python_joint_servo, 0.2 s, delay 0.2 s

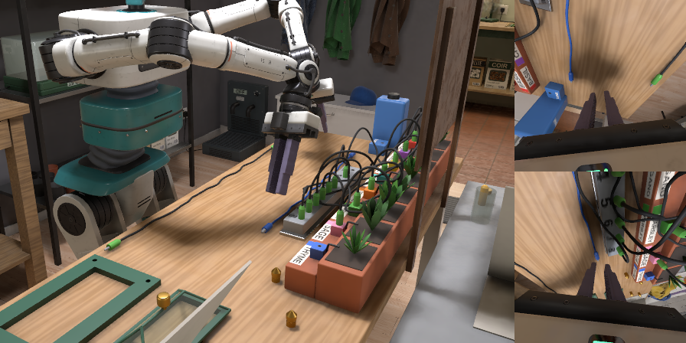R joints 104 7 -117 67 94 -97 -10, 549 -171 949, 3 -51 -86, 90 -36 24, 20. L joints 114 34 -127 103 87 -89 -9, 478 311 939, 8 50 -86, -94 -25 -23, 20. Torso joints 362. Base. Camera 943 -1114 1412, -39 84 -38, 90 43 2
right.servo_j([1.809, 0.121, -2.038, 1.163, 1.642, -1.697, -0.173])
right.gripper.move(0.020)
left.servo_j([1.995, 0.601, -2.216, 1.791, 1.513, -1.551, -0.156])
left.gripper.move(0.020)
torso.move(0.362)
base.move(0.000, 0.000, 0.000)

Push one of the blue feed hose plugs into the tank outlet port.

right.servo_j([1.704, -0.017, -2.106, 0.982, 1.602, -1.772, -0.450])
left.servo_j([1.816, 0.366, -2.201, 1.405, 1.467, -1.622, -0.507])
torso.move(0.361)
